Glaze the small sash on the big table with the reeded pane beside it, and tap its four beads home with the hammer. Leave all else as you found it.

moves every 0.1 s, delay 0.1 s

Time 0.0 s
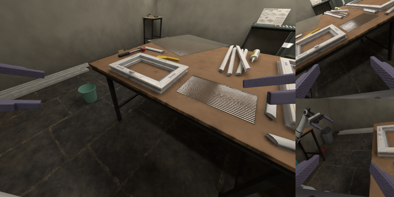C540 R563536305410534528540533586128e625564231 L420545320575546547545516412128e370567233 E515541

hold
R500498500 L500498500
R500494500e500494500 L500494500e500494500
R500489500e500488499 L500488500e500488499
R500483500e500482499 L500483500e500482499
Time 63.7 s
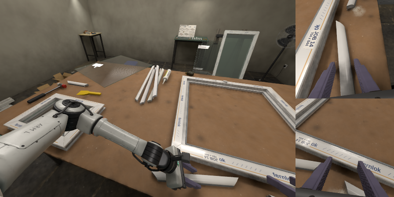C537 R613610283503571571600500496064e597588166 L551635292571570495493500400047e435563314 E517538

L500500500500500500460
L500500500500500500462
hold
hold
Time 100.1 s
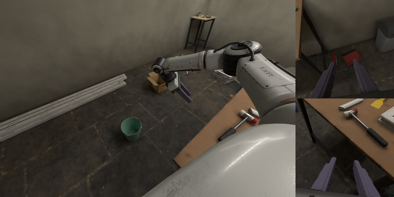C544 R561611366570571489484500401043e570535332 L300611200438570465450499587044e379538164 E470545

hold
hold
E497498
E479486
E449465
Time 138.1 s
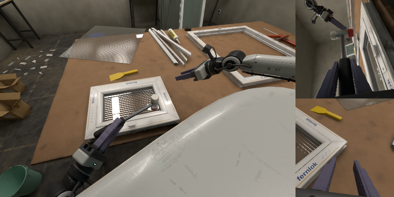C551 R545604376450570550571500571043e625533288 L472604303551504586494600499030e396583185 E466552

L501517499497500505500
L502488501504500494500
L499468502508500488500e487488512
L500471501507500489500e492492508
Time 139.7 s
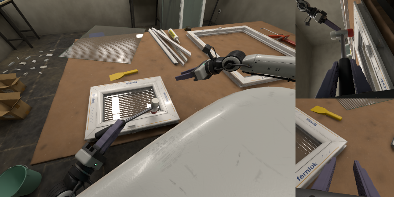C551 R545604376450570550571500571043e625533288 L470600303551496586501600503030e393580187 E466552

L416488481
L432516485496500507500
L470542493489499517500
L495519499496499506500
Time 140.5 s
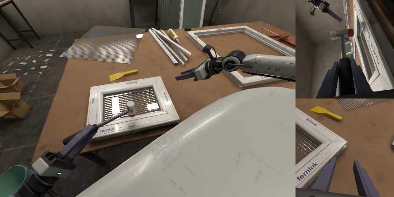C551 R545604376450570550571500570043e625533288 L445608297551509585489599496030e382561183 E466552

L501473501509500487500
L500485501504500494500
L499525498494500510500
L499515499497500506500
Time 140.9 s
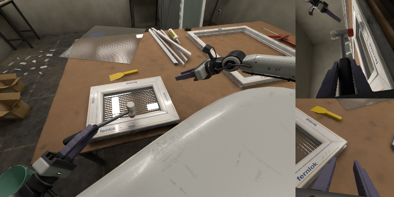C551 R545604376450570550571500570043e625533288 L445608297551510586489599495030e382561182 E466552

L499471500509500487500
L460459493510499484500
L413475481507500490500
L420515481497500505500
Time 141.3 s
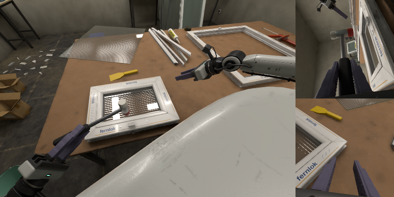C551 R545604376450570550571500571043e625533288 L427598293552493585504600506030e380554179 E466552

L464543491489498517500e497486495
L495519499495498507500
L502472501508500487500
L500486500505500493500
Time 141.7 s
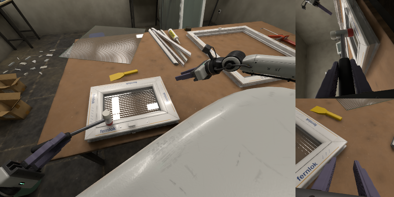C551 R545604376450570550571500570043e625533288 L419602291552501586498600501030e380551178 E466552

L498528498494500511500
L499518498496500506500
L501472501508500487500
L500485501504500494500
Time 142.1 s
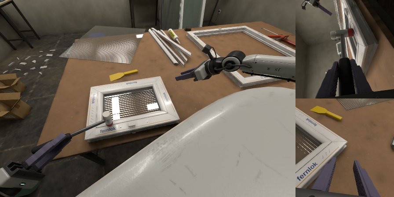C551 R545604376450571550571500571043e625533288 L419604291551502586497600500030e380552177 E466552

L499525499494500510500
L499515500497500505500
L502471501509500487500
L502462502510500485500
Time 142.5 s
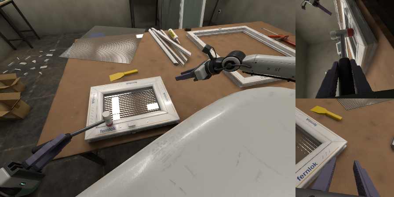C551 R545604376450571550571500571043e626533288 L419604291551502586497600500030e380552177 E466552

L501480500
hold
L500498500
L500498500502500498500
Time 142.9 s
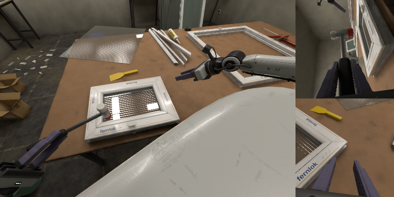C551 R545604376450570550571500571043e625533288 L419599291551496586502600504030e380552177 E466552

hold
L500497500502500498500
L499494501504500497500
L499504501502500502500
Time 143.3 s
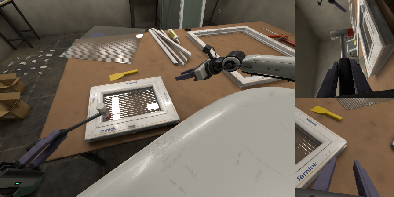C551 R545604376450570550571500570043e625533288 L418598291551493586503600506030e380553178 E466552

L498533500493500513500
L498536499491500514500
L500493500503500496500e499498501
L502474501508500488500
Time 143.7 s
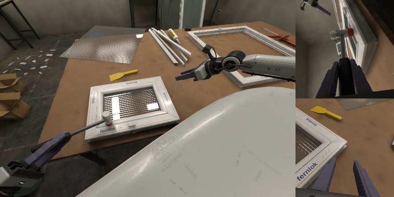C551 R545604376450571550571500570043e625533288 L418606291551504586492600500030e380552178 E466552

L500505500499500502500
L499529498493500511500
L499494500503500496500
L500477501507500489500
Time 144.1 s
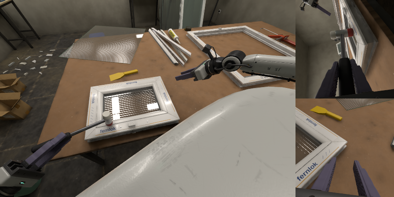C551 R545604376450570550571500571043e625533288 L418607291552504586492600500030e380552179 E466552

L500504500499500503500
L499526498493500510500
L500491500503500495500
L522465506509500485500
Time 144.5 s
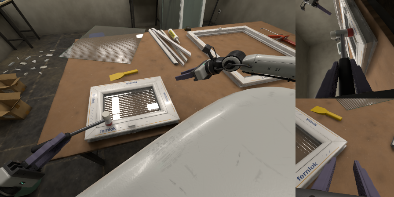C551 R545604376450570550571500570043e626533288 L418607291552505586492600499030e380552179 E466552

L569463518510500486500
L590493520503501497500e507530519
L557529510493502511500
L515535501492502513500
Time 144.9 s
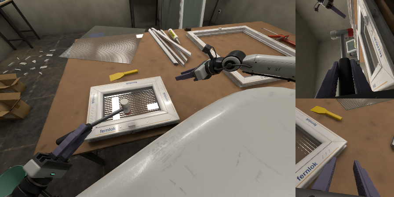C551 R545604376450570550571500570043e625533288 L444604298551503586493600500030e382561183 E466552

L501495499503501496500
L502474501508500488500
L501506500499500502500
L498529498493500511500
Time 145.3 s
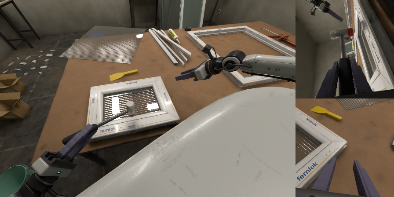C551 R545604376450570550571500570043e625533288 L445605298552504586493600500030e382562184 E466552

L499495500503500497500
L501477501507500489500
L500504500498500503500
L498526498493500511500
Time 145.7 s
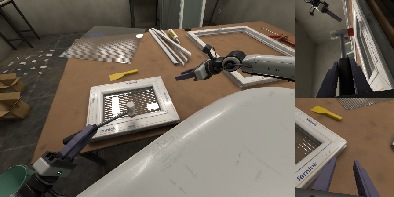C551 R545604376450570550571500570043e625533288 L445606298552506585491600499030e382561183 E466552

L500492500503500496500
L522466506510500485500
L569463518510500486500e521543518
L590487520504500493500e535561521
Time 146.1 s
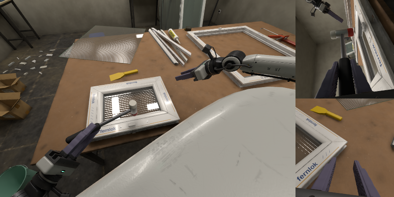C551 R545604376450570550571500570043e626533288 L457600301551495586501600506030e386570187 E466552

L558509511498501502500e529543510
L517523502495501509500e514518496
L500529499494501511500e513513487
L501522499495500508500e519518484
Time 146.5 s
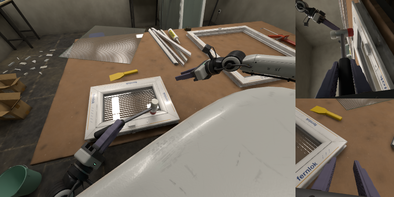C551 R545604376450571550571500571043e626533288 L471608304552509585488599497030e397584185 E466552

L502499500501499498500e500500502
L500484500504500493500e485486512
L499468502508500488500
L502476500507500490500
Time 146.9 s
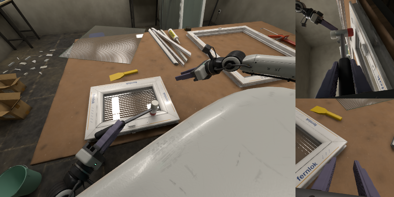C551 R545604376450570550571500570043e625533288 L471602304551499586497600503030e394582188 E466552

L501505499499501501500
L499527499493500511500
L499531499492500512500
L502507499499500502500
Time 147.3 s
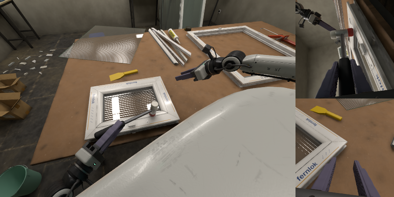C551 R545604376450570550571500571043e625533288 L471608304551508586488599497030e398585185 E466552

L501488499504501495500
L499471502507501489500e489489510
L501476501e496496505
L501508499498500503500e505506494
